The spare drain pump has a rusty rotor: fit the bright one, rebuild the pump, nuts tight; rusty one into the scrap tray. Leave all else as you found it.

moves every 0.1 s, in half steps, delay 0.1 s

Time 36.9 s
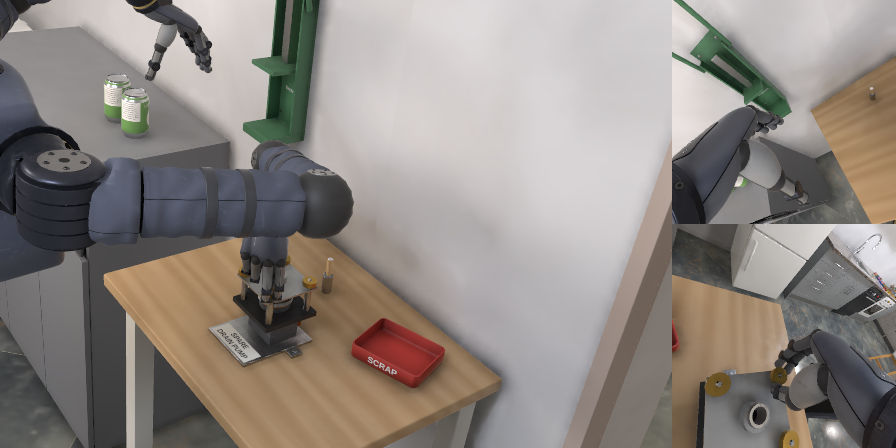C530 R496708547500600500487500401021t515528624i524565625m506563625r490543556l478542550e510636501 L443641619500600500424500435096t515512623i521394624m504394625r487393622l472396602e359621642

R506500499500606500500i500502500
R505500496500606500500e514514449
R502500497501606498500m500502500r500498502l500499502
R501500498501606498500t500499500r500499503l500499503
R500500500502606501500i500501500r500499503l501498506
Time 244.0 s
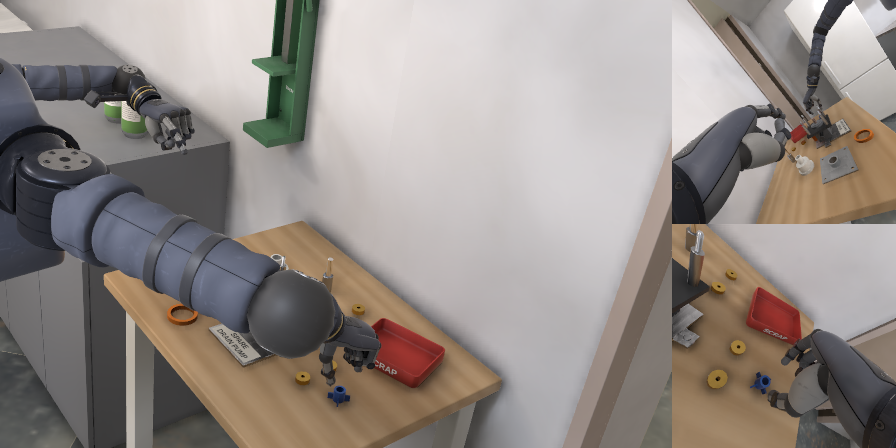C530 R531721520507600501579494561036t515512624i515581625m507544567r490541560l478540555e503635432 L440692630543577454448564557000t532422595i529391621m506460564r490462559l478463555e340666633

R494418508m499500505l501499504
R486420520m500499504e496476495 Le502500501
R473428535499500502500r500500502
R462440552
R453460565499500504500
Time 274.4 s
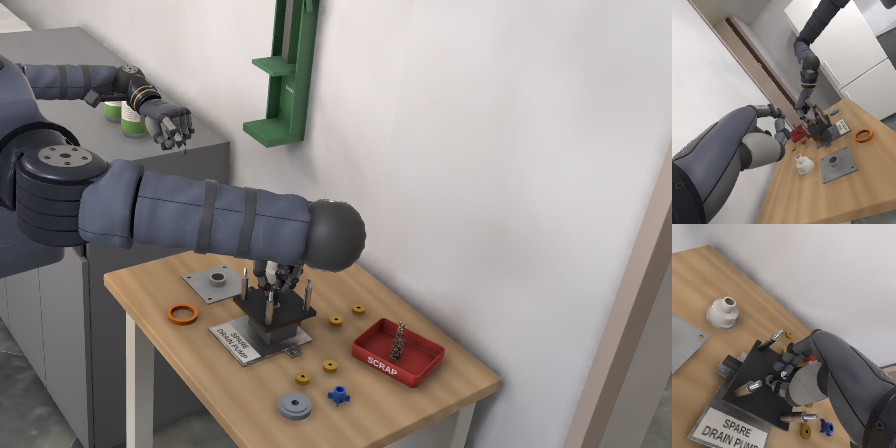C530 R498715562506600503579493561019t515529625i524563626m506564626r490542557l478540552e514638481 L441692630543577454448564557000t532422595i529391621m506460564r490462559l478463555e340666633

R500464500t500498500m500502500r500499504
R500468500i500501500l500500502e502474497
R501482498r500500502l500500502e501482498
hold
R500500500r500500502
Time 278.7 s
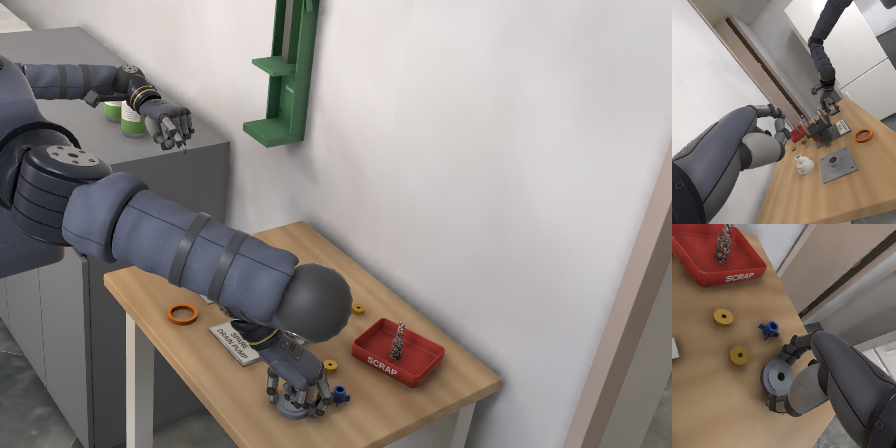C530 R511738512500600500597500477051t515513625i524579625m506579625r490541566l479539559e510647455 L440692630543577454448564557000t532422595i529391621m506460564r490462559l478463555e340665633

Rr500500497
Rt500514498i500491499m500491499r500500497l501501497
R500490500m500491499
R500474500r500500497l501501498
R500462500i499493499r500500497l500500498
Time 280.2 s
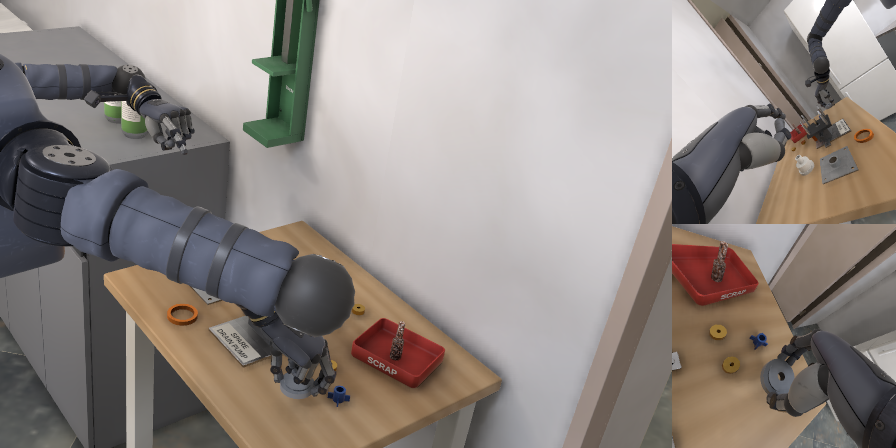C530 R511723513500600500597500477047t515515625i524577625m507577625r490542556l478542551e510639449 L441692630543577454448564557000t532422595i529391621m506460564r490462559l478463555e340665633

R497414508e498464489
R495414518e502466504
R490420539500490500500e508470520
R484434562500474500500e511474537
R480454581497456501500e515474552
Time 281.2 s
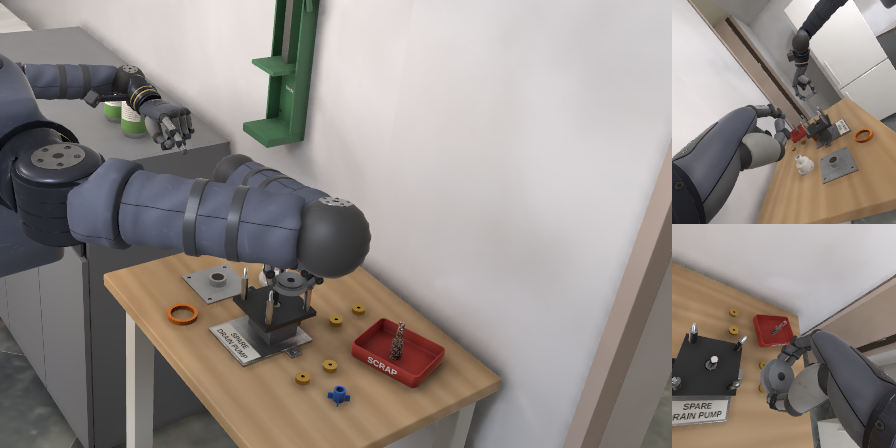C530 R504696542501600499596500529047t515515625i524577625m507577625r490542556l478542551e514628464 L440692630543577454448564557000t532422595i529391621m506460564r490462559l478463555e340665633

R479522583500446500500
R484552562502472501500
R490568539
R496564517
R499544502e498522513
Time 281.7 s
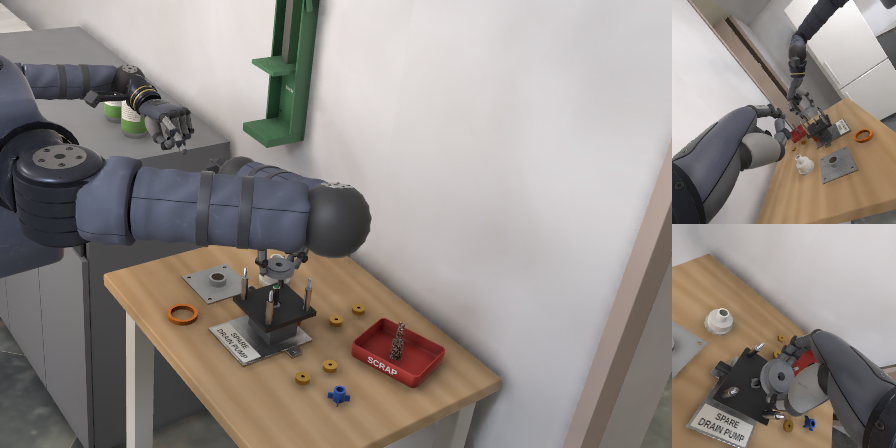C530 R498707562501600498578500562047t515515625i524577625m507577625r490542556l478542551e514634479 L440692630543577454448564557000t532422595i529391621m506460564r490462559l478463555e340665633

R499520497
hold
hold
hold
R501500496
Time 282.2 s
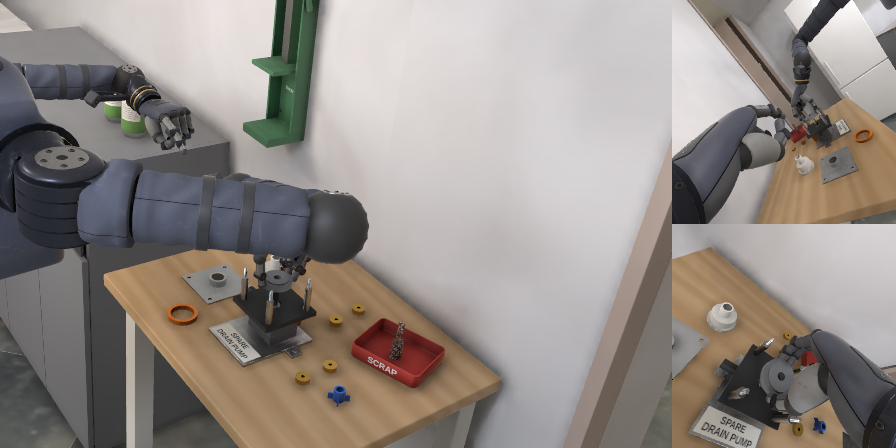C530 R498711562501600499579500562047t515515625i524577625m507577625r490542556l478542551e514635480 L440692630543577454448564557000t532422595i529391621m506460564r490462559l478463555e340665633

hold
R501500496
hold
R500504500
R500510500
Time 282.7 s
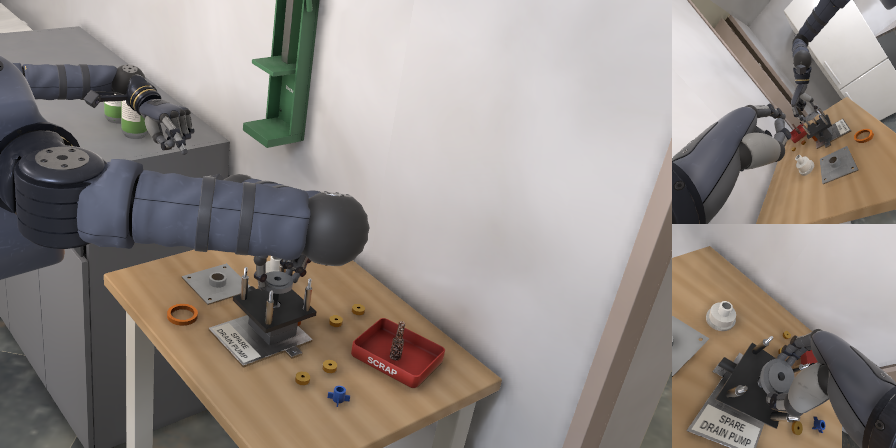C530 R499711561501600499579500562047t515515625i524577625m507577625r490542556l478542551e514635479 L440692630543577454448564557000t532422595i529391621m506460564r490462559l478463555e340665633

R500510500
R500506500
R500506500
hold
R500502500
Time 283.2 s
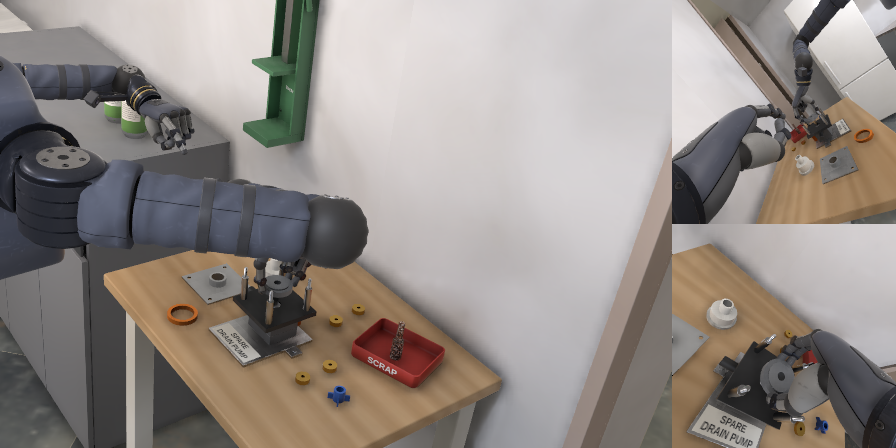C530 R499713562501600499579500562047t515515625i524577625m507577625r490542556l478542551e514636479 L440692630543577454448564557000t532422595i529391621m506460564r490462559l478463555e340665633

hold
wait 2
R498512499
R498526499
R500532500
R500530500
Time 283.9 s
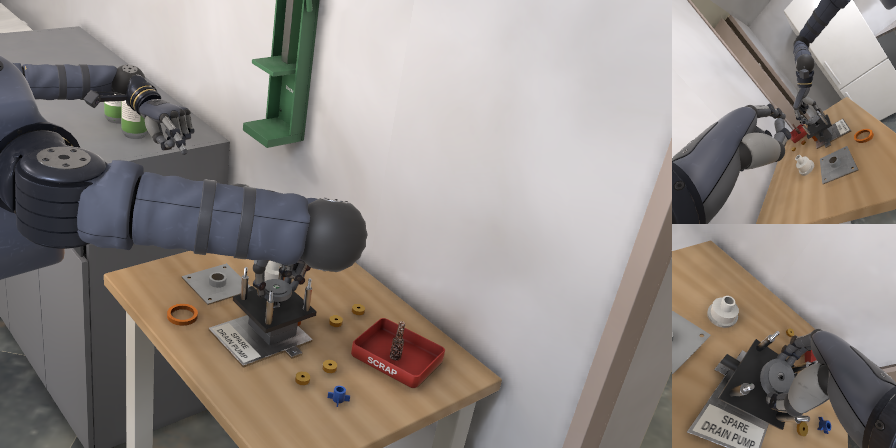C530 R498716562501600499579500562047t515515625i524577625m507577625r490542556l478542551e514638480 L440692630543577454448564557000t532422595i529391621m506460564r490462559l478463555e340666633

R501524498
R500516500e498506506
R500508500e499496509
Re499498504
hold
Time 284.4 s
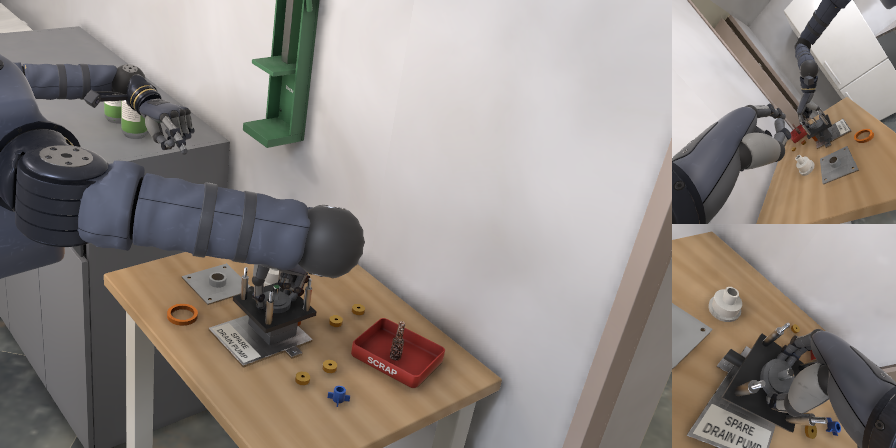C530 R499722562501600499579500562047t515515625i524577625m507577625r490542556l478542551e514641481 L440692630543577454448564557000t532422595i529391621m506460564r490462559l478463555e340665633

hold
R500502500t501511498i500495499m499494498
R500504500t500504500i500498500m500498500
R500502500t500499500i500501500m500501500
R500498500t500498500i500502500m500502500
R500484500t500497500i500504500m500504500
R500468500t500496500i500504500m500504500
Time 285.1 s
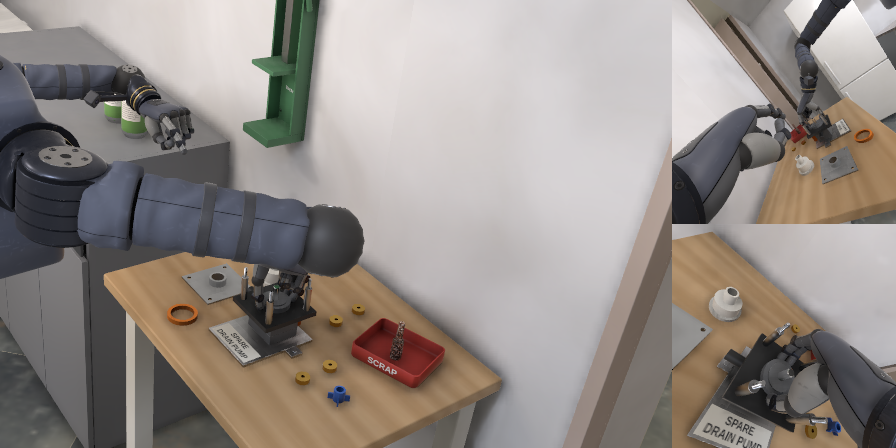C530 R499722562501600499579500562051t515513625i524578625m506579625r490542556l478542551e514641481 L440692630543577454448564557000t532422595i529391621m506460564r490462559l478463555e340665633

R500462500t500495500i500507500m500506500r500500503l500498504
R498466499i500505500r500499504l500499503
R501480498r500498507l501498506
R500494500r500499504l500500503
Rr500500504l500500503
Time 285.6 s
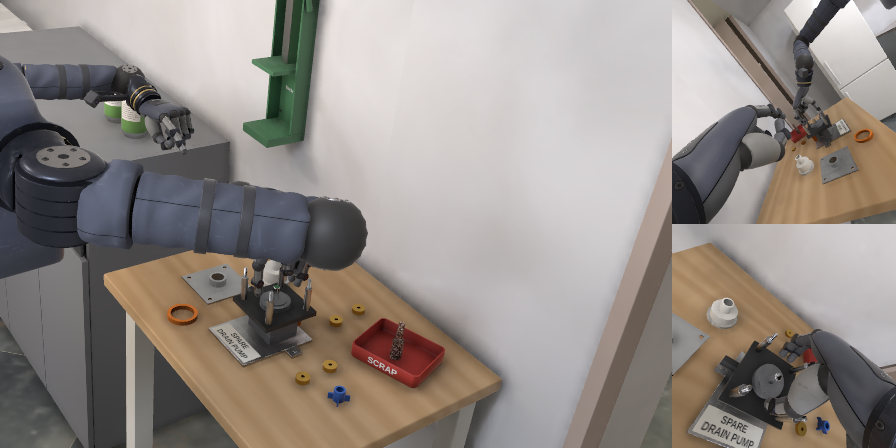C530 R499714561501600499579500562063t515508625i524585625m506585625r490541560l478540554e514637479 L440692630543577454448564557000t532422595i529391621m506460564r490462559l478463555e340665633

Rr500500502l500500502
R500496500m500501500r500500502
R500474500r500500502
R498450499r500500502l501500501e502466494
R492432502r500499501
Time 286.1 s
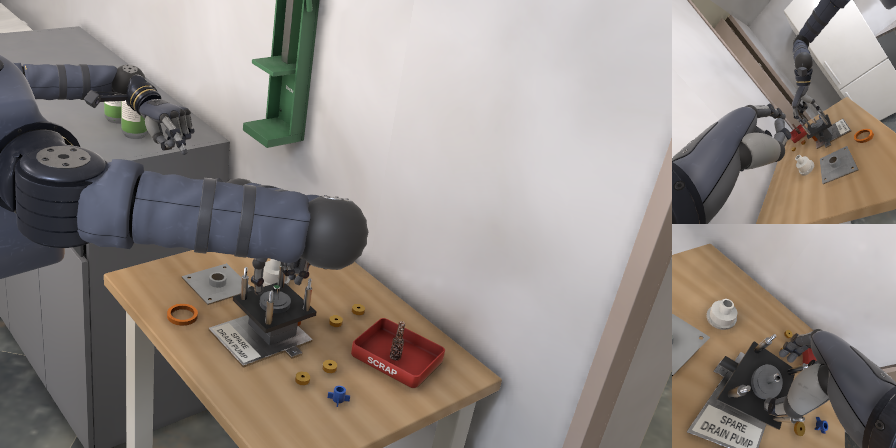C530 R499710562501600499579500562064t515508625i524586625m506586625r490541565l478540558e514633478 L441692630543577454448564557000t532422595i529391621m506460564r490462559l478463555e340665633

R479428502500504500500
R449446506500520500500l500499501
R422470512500536500500e491496586
R407492516500540500500e482508614 Le498504499
R404504516500542500500e472520622
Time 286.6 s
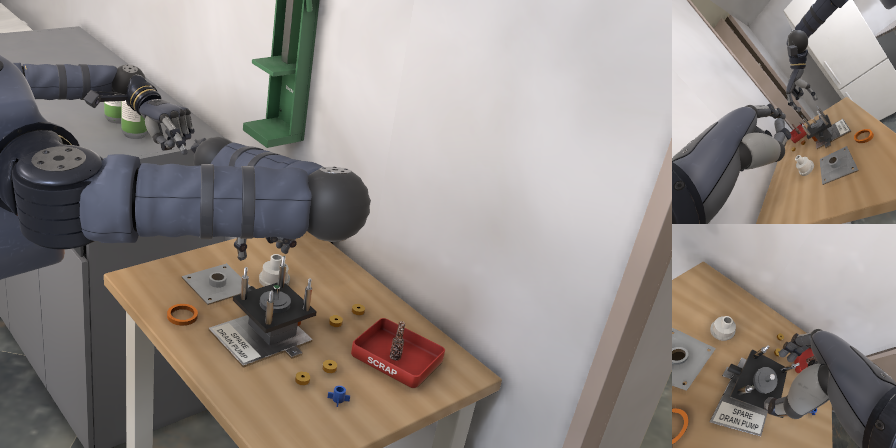C530 R486697563501600500589499547064t515508625i524586625m506586625r490540566l479539559e512630494 L440692630543577454447563557000t532422595i529391621m506460564r490462559l478463555e340666633

R402512515499546502500e459522627
R406524510499546502500e446538621
R417540511500538500500e449550596
R433560509500526500500e451560571
R454576507500514500500e462558544
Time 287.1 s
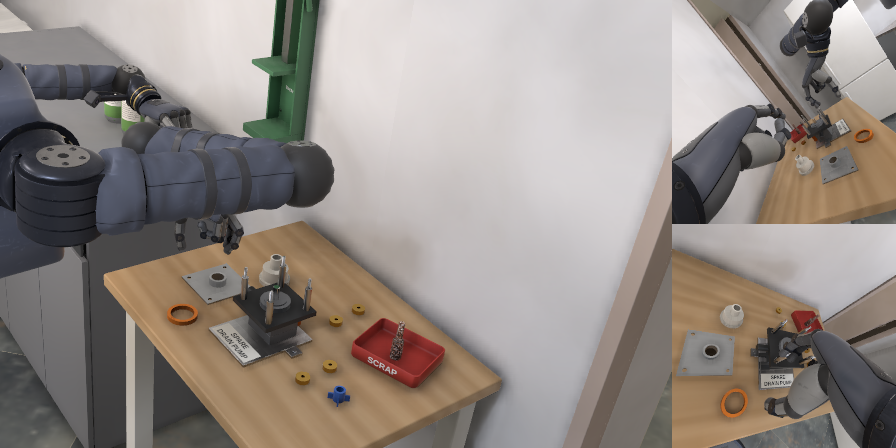C530 R461704567500600500599500510064t515508625i524586625m506586625r490540566l479539560e499641522 L440692630543577454448564557000t532422595i529391621m506460564r490462559l478463555e340666633

R472584502e471554524
R488588499e483550507
R498586499e486548500
R500570500e489536498
R500550500e491526499
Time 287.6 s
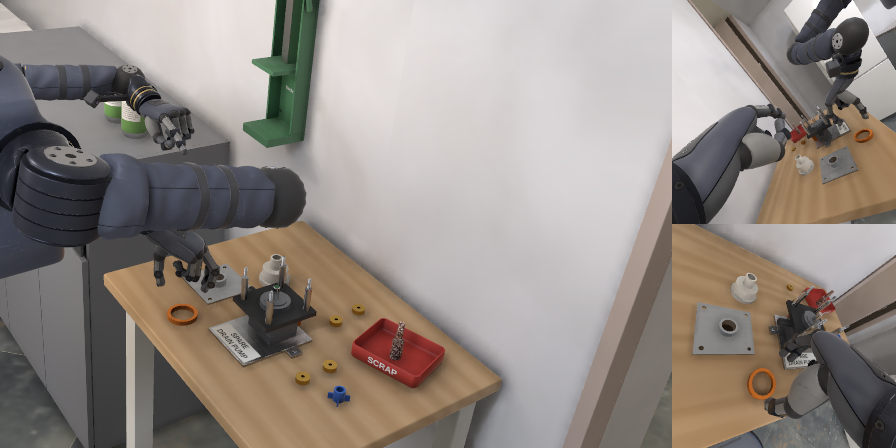C530 R456724567500600500600500506064t515508625i524586625m506586625r490540566l479539560e494652525 L440692630543577454448564557000t532422595i529391621m506460564r490462559l478463555e340666633

R499526497e498510499
Re501502498
hold
R500500500
R500504500
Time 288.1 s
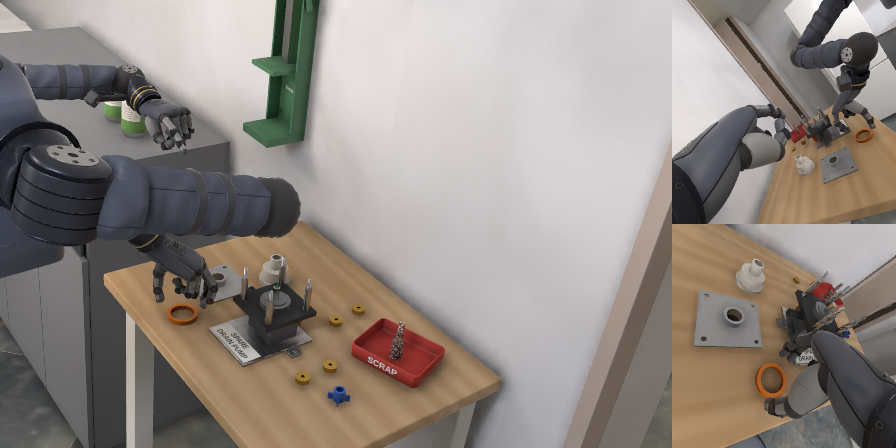C530 R456731567500600500600500506064t515508625i524586625m506586625r490540566l479539560e493656525 L440692630543577454448564557000t532422595i529391621m506460564r490462559l478463555e340665633

R503518499
R504532498
R502532497
R501524498
R500512500
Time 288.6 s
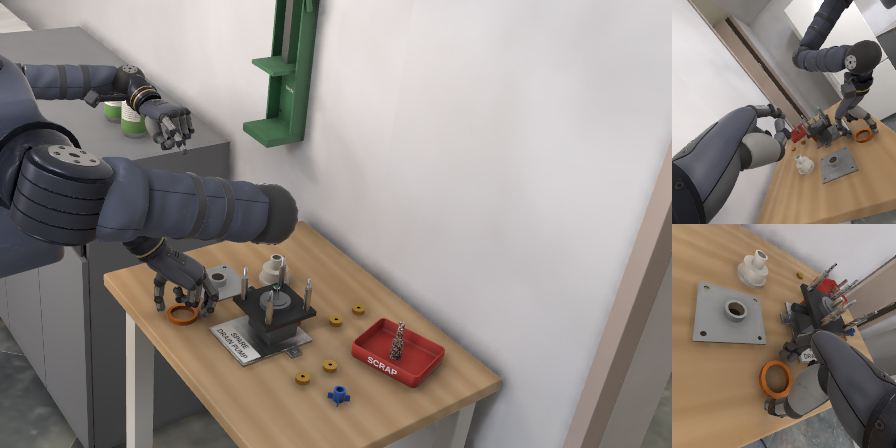C530 R456737567500600500600500506064t515508625i524586625m506586625r490540566l479539560e492659525 L440692630543577454448564557000t532422595i529391621m506460564r490462559l478463555e340665633

hold
hold
Rt500504500i500496500m500496500
Rt500511500i500490500m500489500
Rt500505500i500498500m500497500
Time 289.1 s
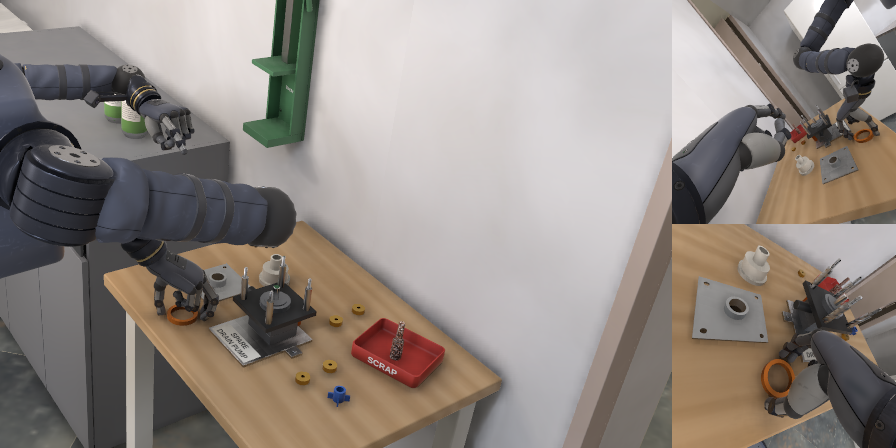C530 R456738567500600500600500506060t515509625i524584625m506585625r490540566l479539560e492660524 L440692630543577454448564557000t532422595i529391621m506460564r490462559l478463555e340665633

Rt500510499i499496499m500496499r500501498l500500498
R501498498t501513498i499495499m500496499r500500497l501500497
R501484498m500494499
R500468500t501512499i500492500m500492499r500500497l501501497
R500460500r500500497e509472504
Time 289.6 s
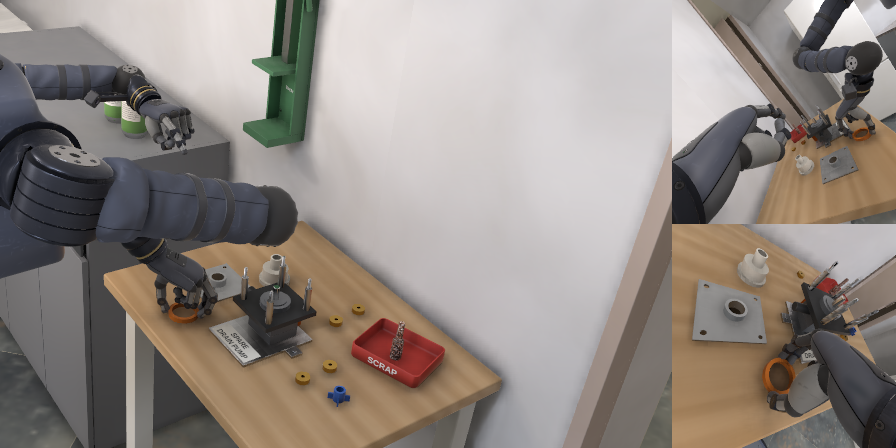C530 R456735567500600500600500506049t515516624i524579625m506580625r490540563l479539556e493658524 L441692630543577454448564557000t532422595i529391621m506460564r490462559l478463555e340665633

R500462500l500500498
R500476500r500500497l500500498
hold
R500500500t501513498m500494499r500501497l500501498
hold
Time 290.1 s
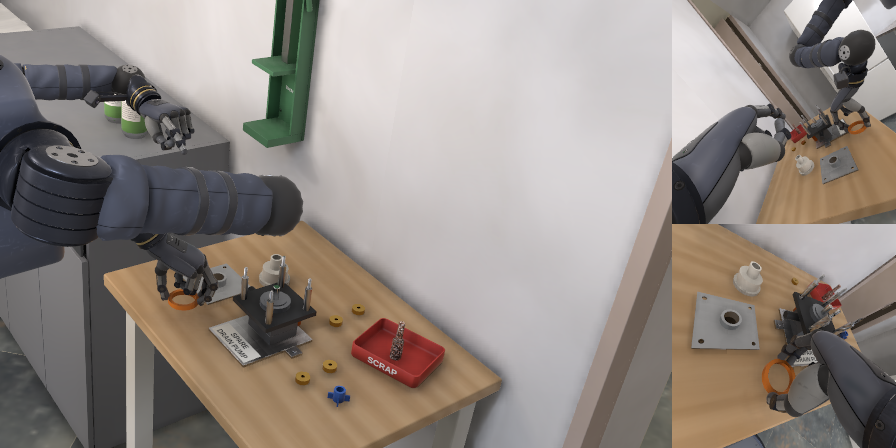C530 R456729567500600500600500506049t515515624i524578625m506579625r491540558l479540553e494655525 L440692630543577454448564557000t532422595i529391621m506460564r490462559l478463555e340666633

hold
Rr499501499l500501499
R500486500
R500460500
R500436500r500501499l500501499
R501422498e513458499
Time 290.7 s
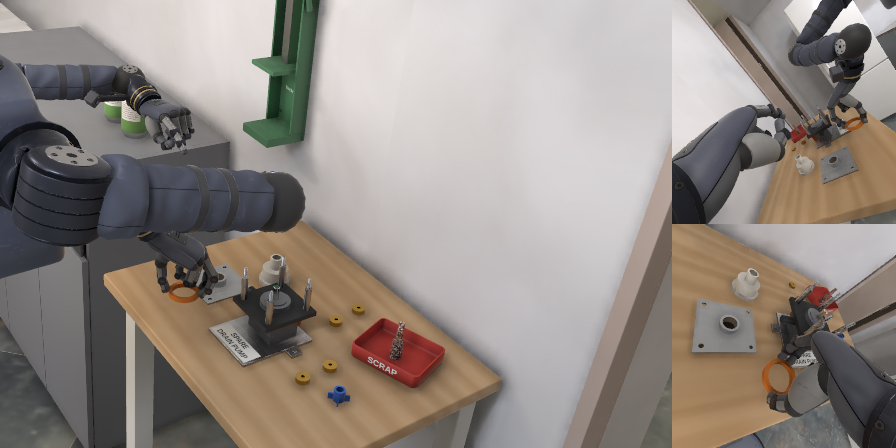C530 R456724567500600500600500506049t515515624i524578625m506579625r490542557l478541552e494653525 L440692630543577454448564557000t532422595i529391621m506460564r490462559l478463555e340666633

R507416497e514452497
R516416499e518430495
R534422497500494500500e525414481
R555432494500482500500e541430448
R576450489500468500500e553452413
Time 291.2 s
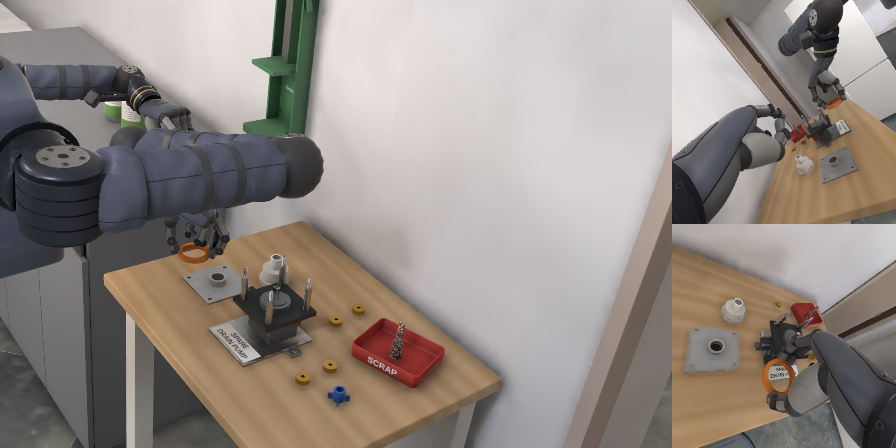C530 R463700566500600500599500513049t515515624i524578625m506579625r490542556l478542551e502633519 L440692630543577453448564557000t532422595i529391621m506460564r490462559l478463555e340666633

R591470485502456501500e553458388
R599486483502452501500e546464374
R602496486500454500500e538478368
R596510488501458498500e523492385
R584532490501462498500
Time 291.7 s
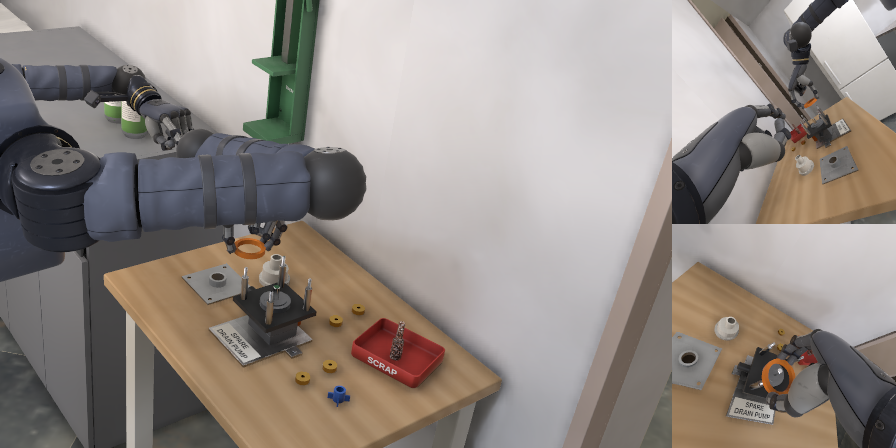C530 R487696563500600500588500548049t515515624i524578625m506579625r490542556l478542551e512626492 L441692630543577454447564557000t532422595i529391621m506460564r490462559l478463555e340666633

R562558492500474500500
R531582494500488500500
R508582498e501546503
R499568502e499538512
R499542502e498522513
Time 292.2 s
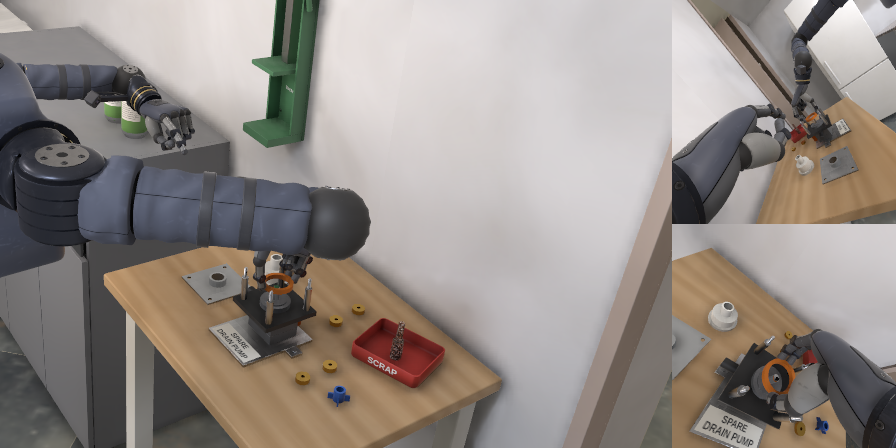C530 R498713562500600501579500562049t515515624i524578625m506579625r490542556l478542551e514633479 L441692630543577454448564557000t532422595i529391621m506460564r490462559l478463555e340665633

R498516499
hold
hold
hold
R498504499
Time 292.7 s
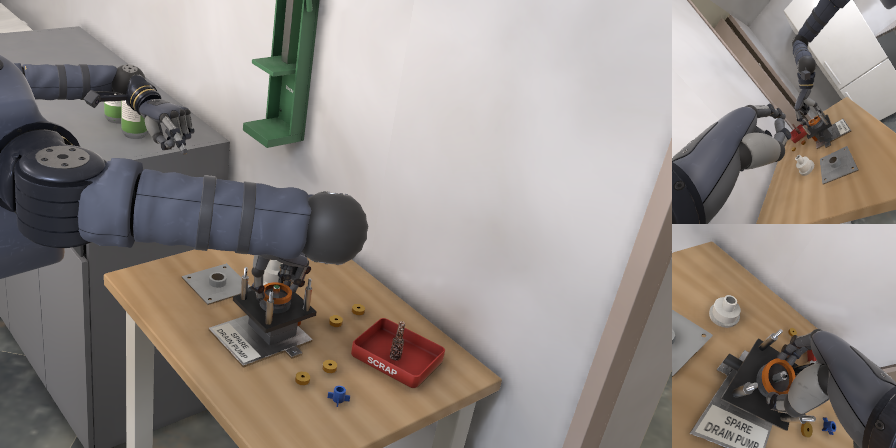C530 R498717562500600501579500562049t515515624i524578625m506579625r490542556l478542551e514636481 L440692630543577454448564557000t532422595i529391621m506460564r490462559l478463555e340666633

R498508499
R499506497
hold
hold
hold
hold
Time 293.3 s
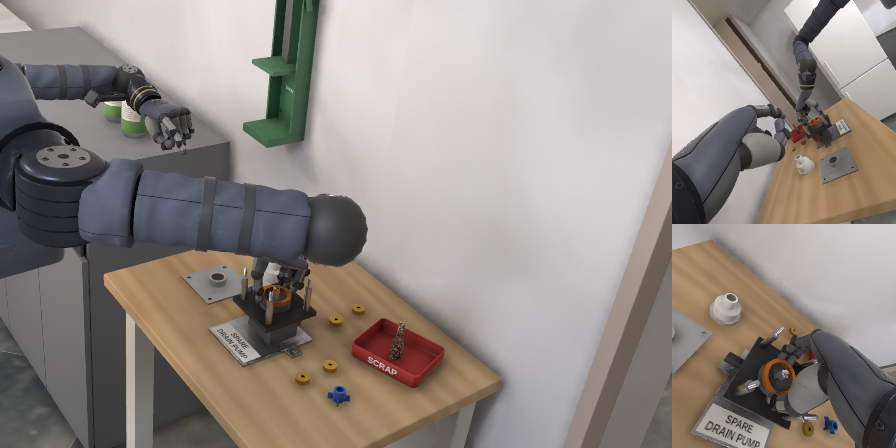C530 R498718561500600501579500562049t515515624i524578625m506579625r490542556l478542551e514637481 L440692630543577454448564557000t532422595i529391621m506460564r490462559l478463555e340666633

R500502500
R500504500
R500506500
hold
R500502500
hold
